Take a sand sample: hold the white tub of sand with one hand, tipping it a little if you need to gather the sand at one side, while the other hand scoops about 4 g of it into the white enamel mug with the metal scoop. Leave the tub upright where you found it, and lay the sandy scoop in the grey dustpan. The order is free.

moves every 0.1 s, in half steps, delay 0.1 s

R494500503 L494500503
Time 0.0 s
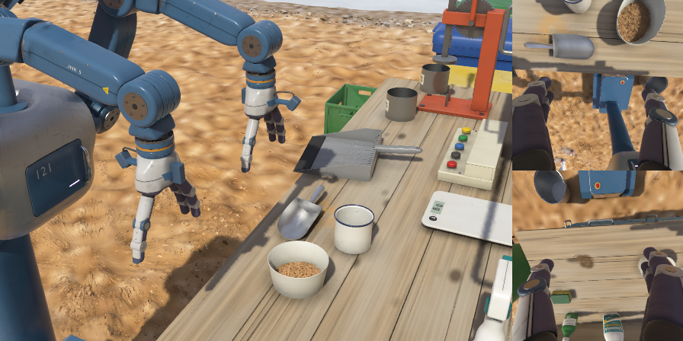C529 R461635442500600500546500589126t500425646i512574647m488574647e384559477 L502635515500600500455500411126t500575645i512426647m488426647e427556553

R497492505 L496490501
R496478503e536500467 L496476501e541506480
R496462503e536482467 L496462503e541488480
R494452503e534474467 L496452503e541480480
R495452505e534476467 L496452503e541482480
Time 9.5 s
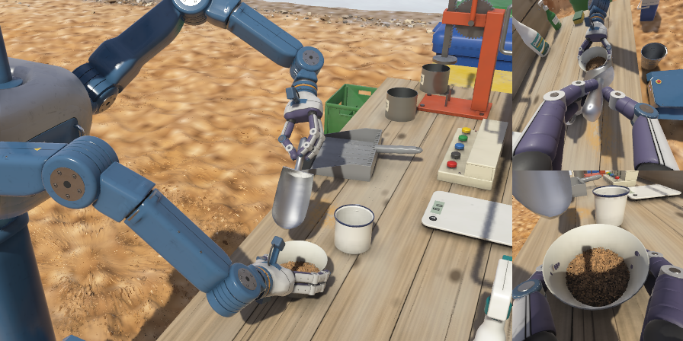C529 R519684476551542575583500444108t500435646i512561647m488558647e424608451 L523642525494561421414537535007t500514645i512493645m488487647e454569600

L487496433512488477500
L491516453513490483500
L493522477512494489500
L495514495
L494504503
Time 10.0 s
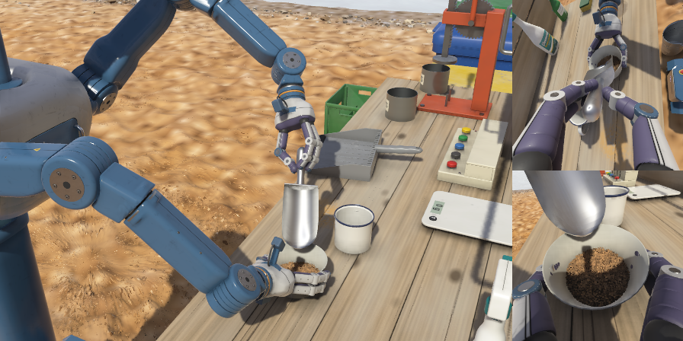C529 R519684476551542575583500444108t500435646i512561647m488558647e424607451 L522644514507569428417545534007t500514645i512493646m488487647e451561590

hold
hold
hold
hold
hold
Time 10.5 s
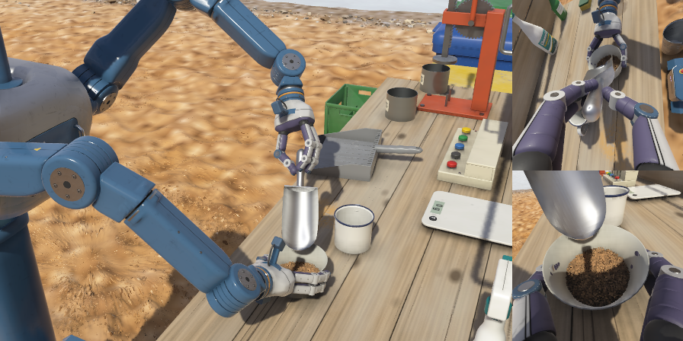C529 R519684476551542575583500444108t500435646i512561647m488558647e424607451 L522644513507569428417545534007t500514645i512493645m488487647e451561590

L496496509
hold
hold
hold
L496496491507502497500
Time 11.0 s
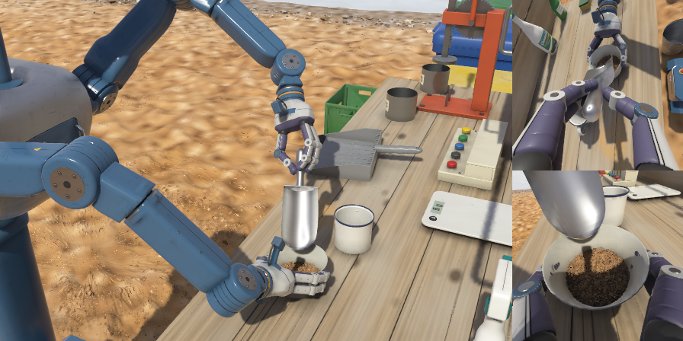C529 R519684476551542575583500444108t500435646i512561647m488558647e424607451 L522644514507569428417545534007t500514645i512493646m488487647e451561591

L493494475515506491500t500485493m500517493
L490494457522508488500
L488496449526510485500
L487504456522508488500
L490514471513504491500
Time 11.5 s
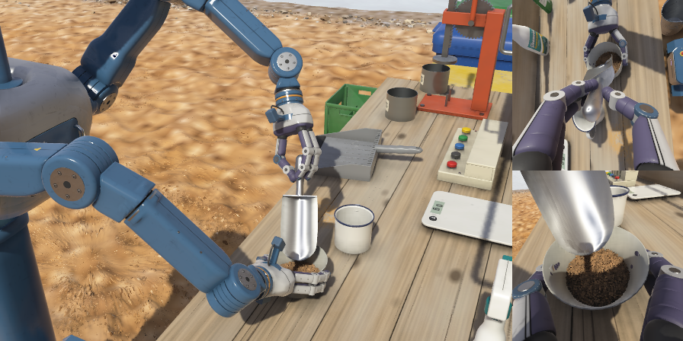C529 R519684476551542575583500444108t500435646i512561647m488558647e424607451 L520645503510580441425545549007t500514645i512493645m488487647e448555571

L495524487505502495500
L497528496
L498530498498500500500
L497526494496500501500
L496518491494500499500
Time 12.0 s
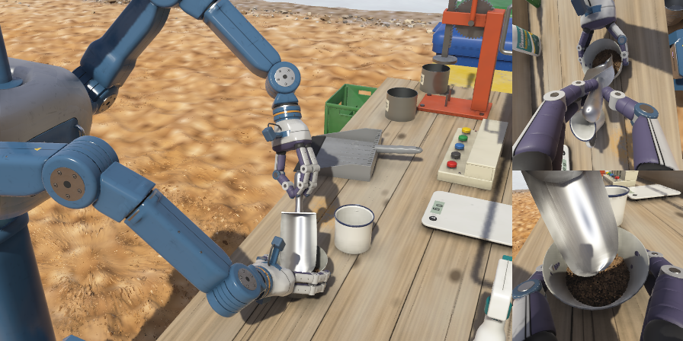C529 R519684476551542575583500444108t500435646i512561647m488558647e424607451 L520652500511581443426545551007t500514645i512493645m488487647e449556566

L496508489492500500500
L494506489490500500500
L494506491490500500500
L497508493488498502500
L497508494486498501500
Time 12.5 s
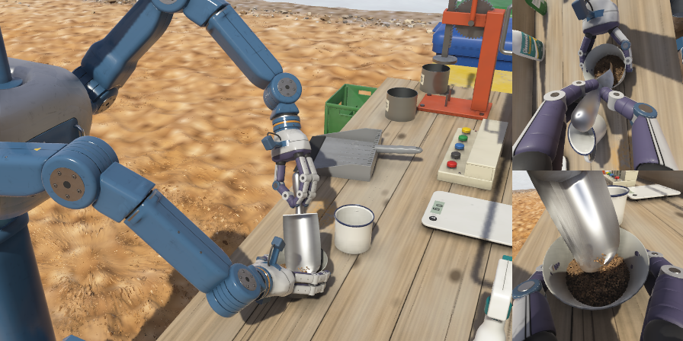C529 R519684476551542575583500444108t500435646i512561647m488558647e424607451 L520656496510576436426549546002t500511643i512493645m488489646e453559564

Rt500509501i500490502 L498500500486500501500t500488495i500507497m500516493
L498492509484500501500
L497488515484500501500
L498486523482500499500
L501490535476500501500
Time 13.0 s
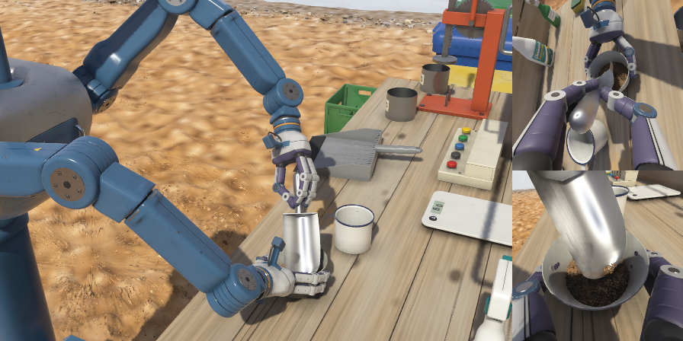C529 R519684476551542575583500444108t500434646i512561647m488558647e424607451 L520655497510567427426554540001t500511643i512495645m488489646e455561569

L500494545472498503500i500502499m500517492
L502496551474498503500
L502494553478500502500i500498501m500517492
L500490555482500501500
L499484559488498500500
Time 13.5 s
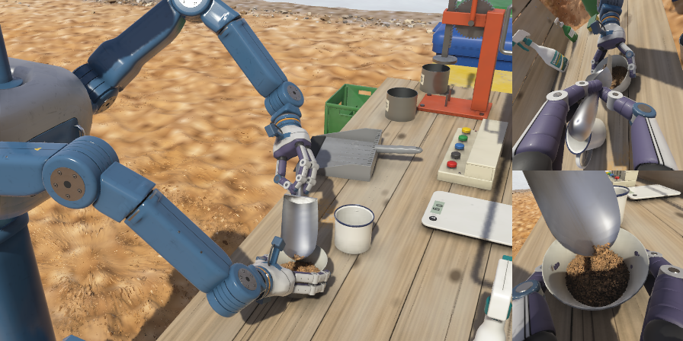C529 R519684476551542575583500444108t500434646i512561647m488558647e424607451 L521653509509548412425561526000t500509643i512498644m488488647e458570592

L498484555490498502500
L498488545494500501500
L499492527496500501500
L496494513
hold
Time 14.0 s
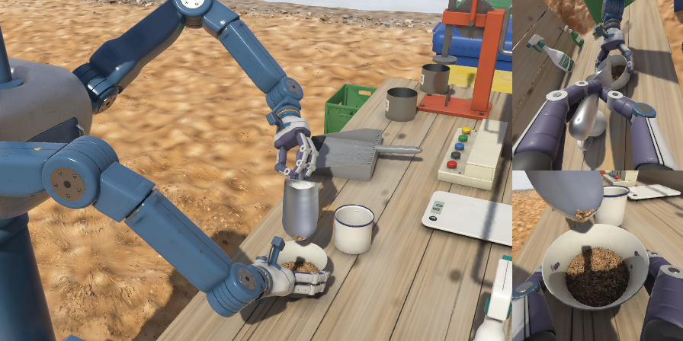C529 R519684476551542575583500444108t500434646i512561647m488558647e424607451 L521650517508542410424562522000t500509643i512498644m488488647e456575603

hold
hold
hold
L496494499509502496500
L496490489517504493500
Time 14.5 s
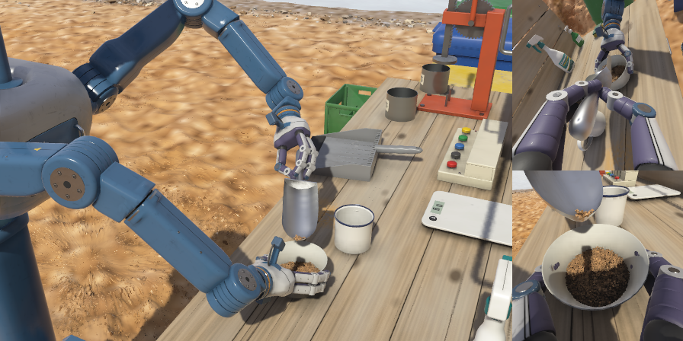C529 R519684476551542575583500444108t500434646i512561647m488558647e424607451 L521650516508543410425562522000t500509643i512498644m488488647e456575603

L496488478524504489500t500490496i500498501
L494488471530506486500
L491488465531508484500
L490490461531508484500
L488492460531508484500
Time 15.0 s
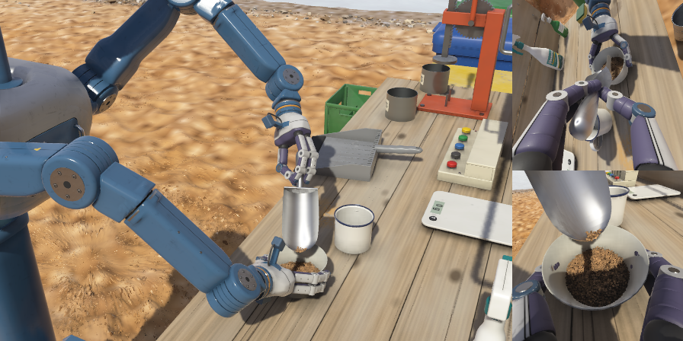C529 R519684476551542575583500444108t500434646i512561647m488558647e424607451 L521649508509563423435562543000t500509643i512497644m488488647e454564589

L489496461530508486500
L490504469522506490500m500518491
L492514479515504493500
L494524491
L497530496502500498500
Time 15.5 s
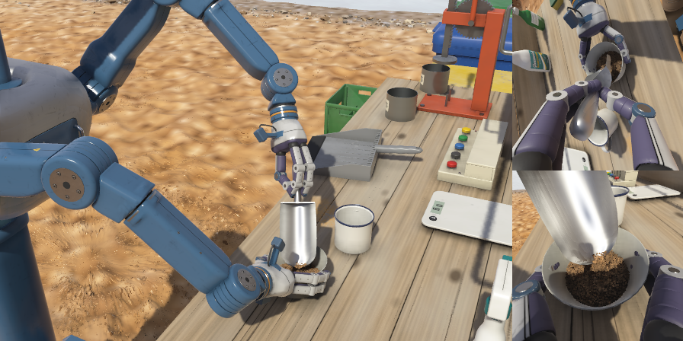C529 R519684476551542575583500444108t500434646i512561647m488558647e424607451 L519651499512578438444557560000t500509643i512497644m488488647e450556569

L497530496498500498500
L497524493
L496516491494498499500
L495508487492498500500
L496504489490500500500
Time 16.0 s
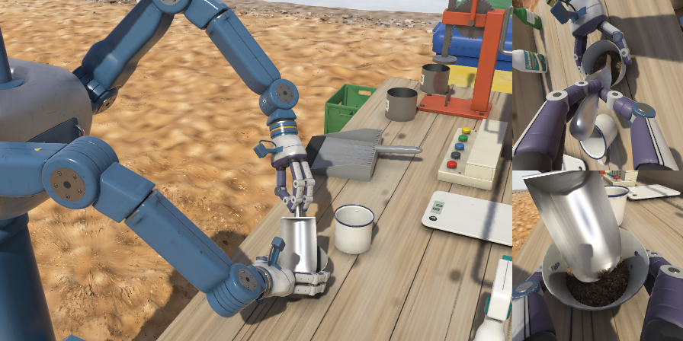C529 R519684476551542575583500444108t500434646i512561647m488558647e424607451 L519658495513575436444559558000t500509643i512497644m488488647e453559564

L496506489490500500500t500491496i500497501m500519490
L496508491488500500500
L495506493486500501500
L495500497484500501500
L497494505484500501500
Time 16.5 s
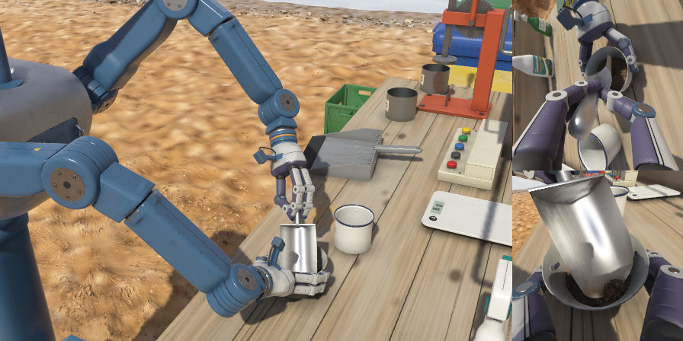C529 R519684476551542575583500444108t500434646i512561647m488558647e424607451 L519660492512569428443564552000t500509643i512497644m488488647e455562564

L498488513484500501500
L498486519482498501500
L500488531476498501500
L500490541470500502500
L501492547472500503500
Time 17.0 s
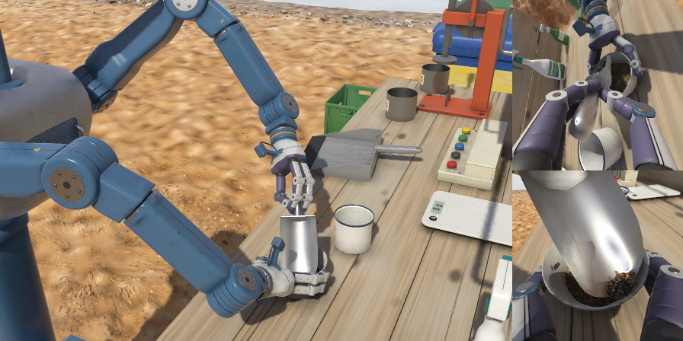C529 R519684476551542575583500444108t500434646i512561647m488558647e424607451 L519658496511554417443572539000t500509643i512497644m488488647e458565574

L502492551478500502500
L500488553484500501500
L500482555488500500500
L500482551490498500500
L500486543492498502500
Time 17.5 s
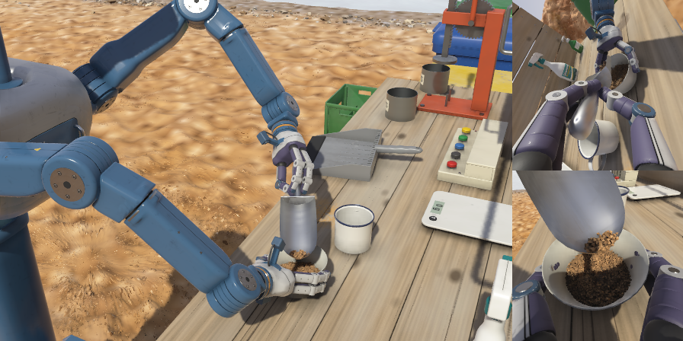C529 R519684476551542575583500444108t500434646i512561647m488558647e424607451 L520654509510539408442577526000t500509643i512497644m488488647e460573593

L499492527i500497502
hold
hold
hold
hold
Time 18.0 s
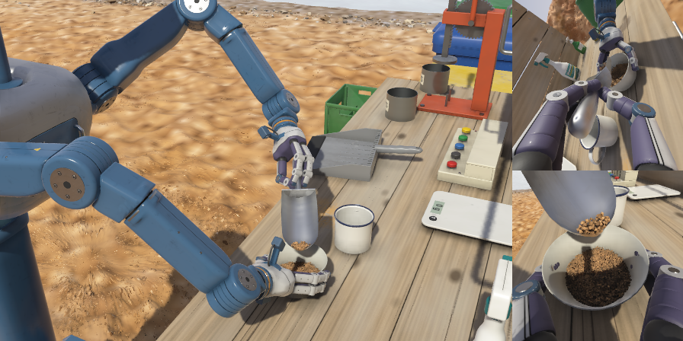C529 R519684476551542575583500444108t500434646i512561647m488558647e424607451 L520653512510536407441577524000t500509643i512497645m488488647e459576599

hold
hold
hold
L498486521
L499474537
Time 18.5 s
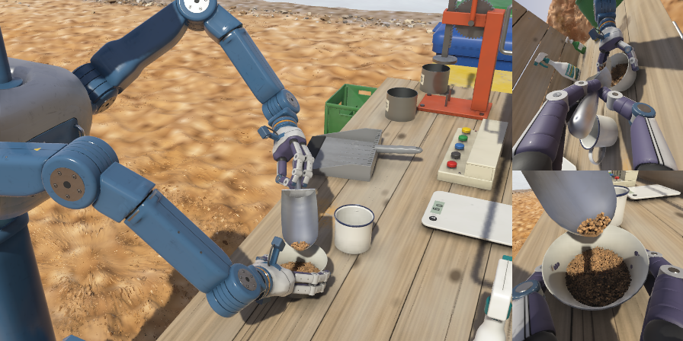C529 R519684476551542575583500444108t500434646i512561647m488558647e424607451 L520653512510537407441577524000t500509643i512497645m488488647e459576599

L499466547
L502468553498496500500
L516480560494488501500
L531492565490480500500
L539500574486474501500
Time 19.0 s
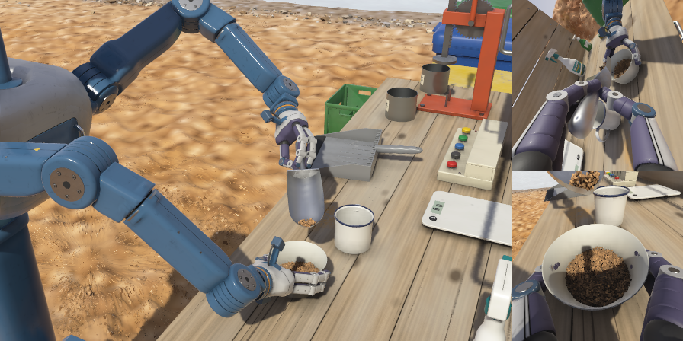C529 R519684476551542575583500444108t500434646i512561647m488558647e424608451 L525647525518532407440578516000t500509643i512497645m488488647e452583616

L545502583485472499500
L543504583485470499500
L533508575490474500500
L520508559494480503500
L506506542498486502500
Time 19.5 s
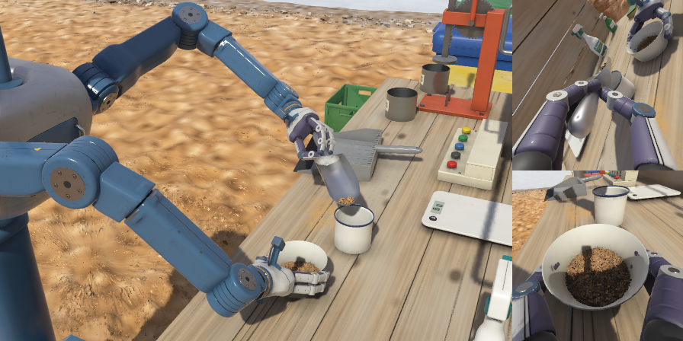C529 R519684476551542575583500444108t500434646i512561647m488558647e424608451 L538650542539522411439579493000t500509643i512497645m488488647e448596627

L495500527
hold
hold
hold
hold
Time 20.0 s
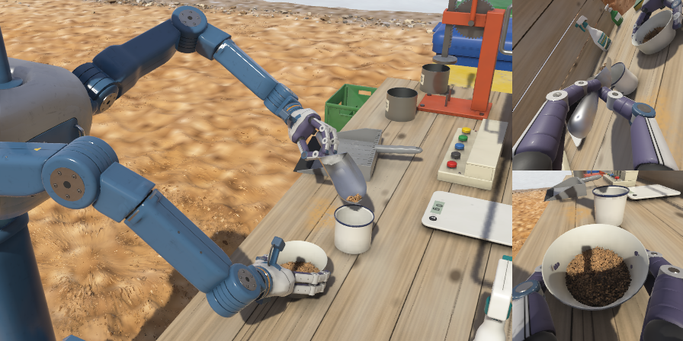C529 R519684476551542575583500444108t500434646i512561647m488558647e424607451 L540651544542521412440579491000t500509643i512497645m488488646e448597628

hold
L482490512
hold
Lt500492497
hold
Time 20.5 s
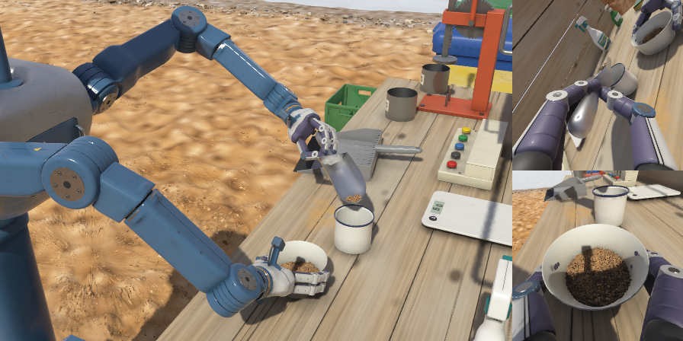C529 R519684476551542575583500444108t500434646i512561647m488558647e424607451 L539651544542522412440579491000t500509643i512497645m488488646e448597628

hold
Rt500510502m500495500 L484488511502498510500
L481484510503494518500
L479478506505490527500
L478474504507488537500
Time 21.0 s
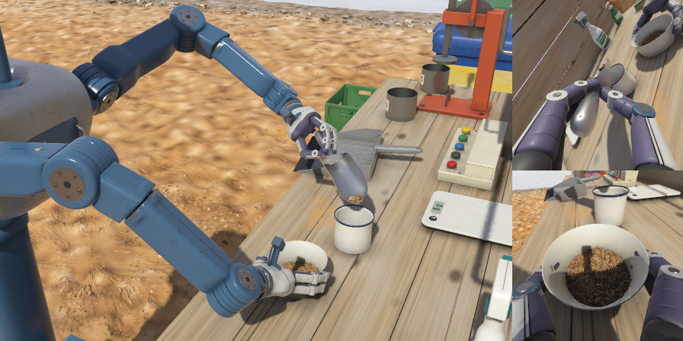C529 R519684476551542575583500444108t500434646i512561647m488558647e424608451 L539650543543528414431572489000t500510644i512496645m488489646e446597629

L482472501508486543500
L484472499509486547500
L487474496507484549500
L493474495506482552500
L499476494506480550500
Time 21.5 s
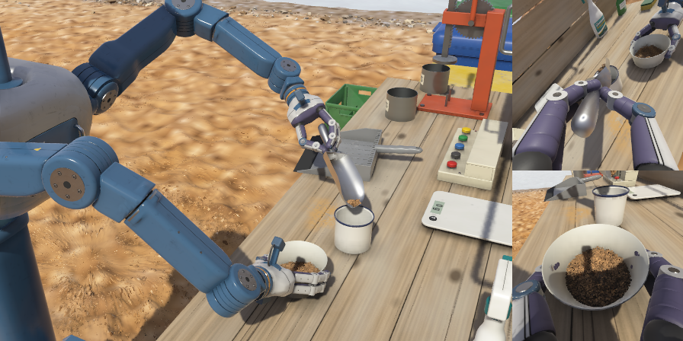C529 R519684476551542575583500444108t500434646i512561647m488558647e424608451 L540645539538548421411542482000t500510644i512496645m488489646e447585623

L501478494506478550500
L501482494503476546500
L499486496500472545500
L500490498498470543500
L502490500498470543500
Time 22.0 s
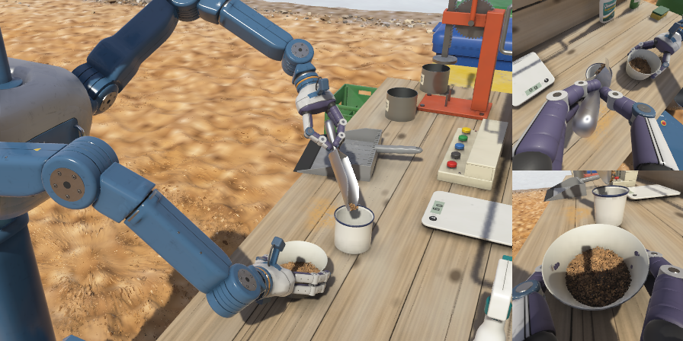C529 R519684476551542575583500444108t500434646i512561647m488558647e424607451 L542642535529565430407502463000t500510644i512496645m488489646e451571607

L504490497498470541500
L504490497500470541500
L504492497500470541500
L506494499498470541500
L505496505493468540500
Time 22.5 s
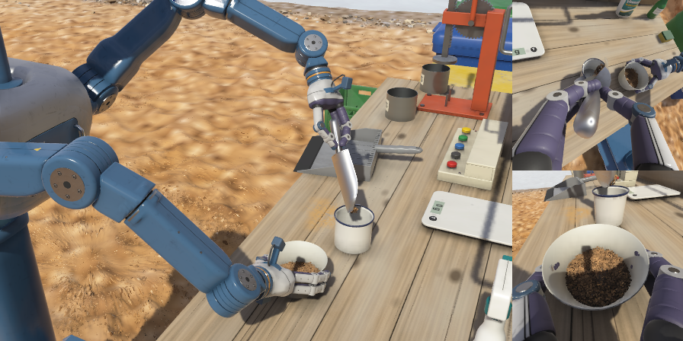C529 R519684476551542575583500444108t500434646i512561647m488558647e424607451 L544641533520574436426468440000t500510644i512496645m488489646e455568595

L504498509489466539500
L502498512487466537500
L500498512487466537500
L498500511488466535500
L498500509488466535500
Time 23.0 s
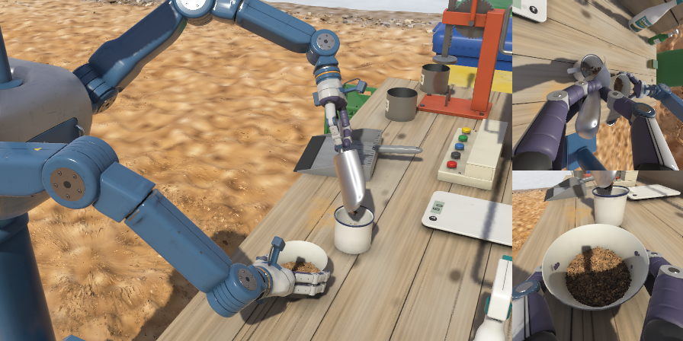C529 R519684476551542575583500444108t500434646i512561647m488558647e424607451 L547641534513573433464440428000t500510644i512496645m488489646e459571591

L498500511486468535500
L496500511487466537500
L496500509488468533500
L496498509489472529500
L493498507494480522500
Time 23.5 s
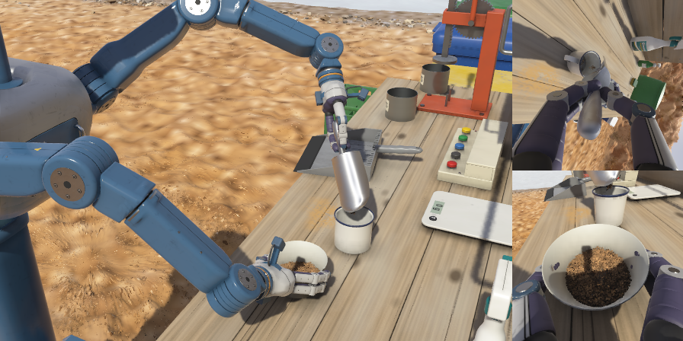C529 R519684476551542575583500444108t500434646i512561647m488558647e424607451 L547642535510568428510427432001t500510644i512496645m488489646e461574591

L493498507497486515500
hold
hold
L493496505
hold
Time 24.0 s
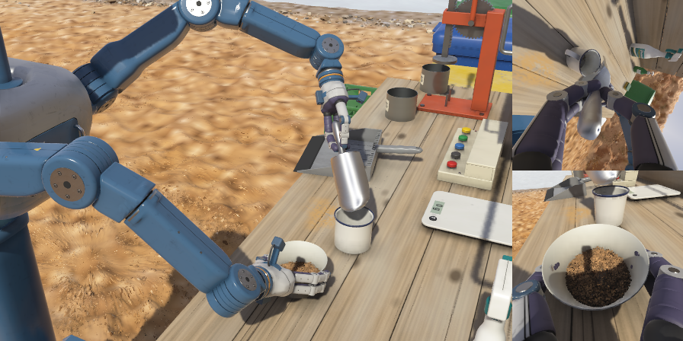C529 R519684476551542575583500444108t500434646i512561647m488558647e424607451 L547642535510568427518427434001t500510644i512496645m488489646e461575592

hold
hold
hold
L495498505
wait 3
Rt500505502i500495501m500497501 L493494507501504494500
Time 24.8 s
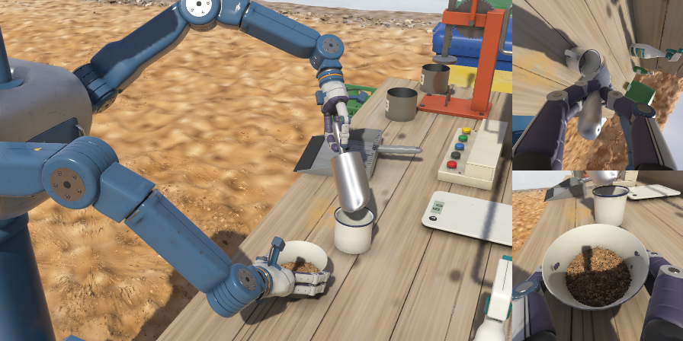C529 R519684476551542575583500444108t500434646i512561647m488558647e424607451 L547642535510568427518427434001t500510644i512496645m488489646e461575591

Rt500499500i500500501m500499500 L491492508501510485500
Rt500498500i500502500m500502500 L489490508503516475500
Rt500496500i500504500m500504500 L490488510506524466500
Rt500492500i500510500m500514500 L488486512509530460500
Rt500494501i500511500m500510501 L486486511508532458500
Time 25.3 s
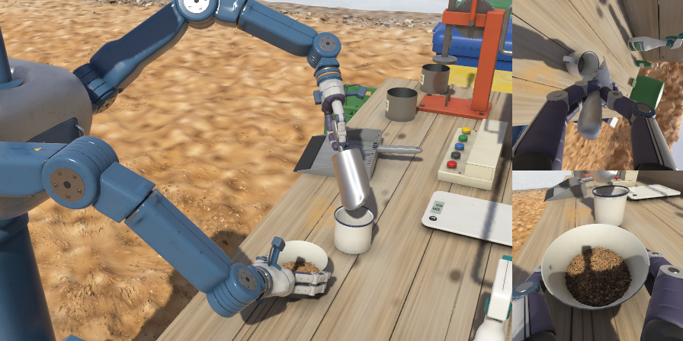C529 R519684476551542575583500444116t500430646i512565647m488561647e424607451 L547640535512568428491428431001t500510644i512496645m488489646e459572594

Rt500496500m500510500 L488486512508532456500
R489494504i500502500 L488486512510532455500
R482488493 L489486514509528460500
R473480479 L492486522510522466500
R468474470 L503482546514506475500
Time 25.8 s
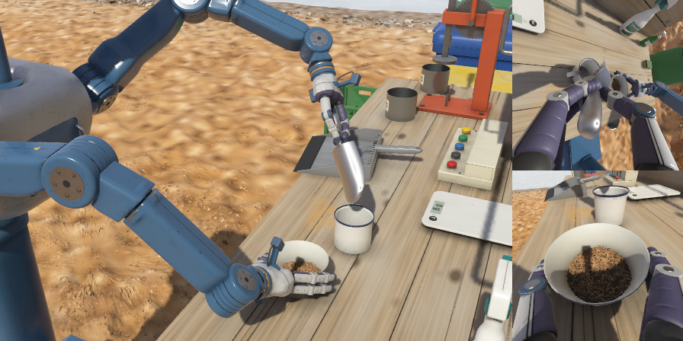C529 R518683475551542575583500444126t500425646i512574647m488574647e423606450 L545637537518568428449444435001t500510644i512496645m488489646e456570598

R465470464 L514478573517490484500
R464468462 L520476596519478492500
R464464462 L522476606521472494500
R467458464 L521478608522468496500
R469452465 L518478606522468498500
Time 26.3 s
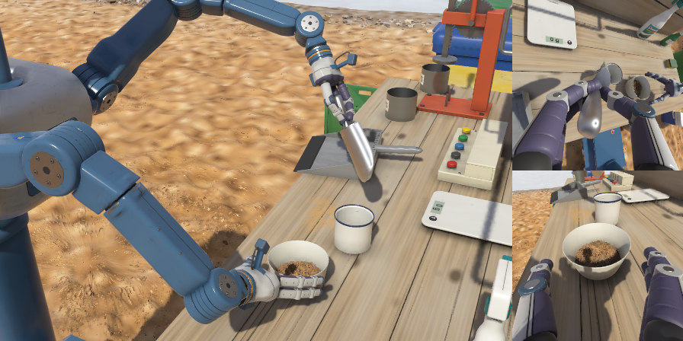C529 R511676464551542575583500444126t500424646i512574647m488574647e420597444 L551633555533574442447464423001t500510644i512496645m488489646e450571608

R469444465 L517480609522468498500
R472442469 L515484607522466498500
R477450476 L513488611522466498500
R483466485 L511494610522466498500
R489482494 L511502610524466497500
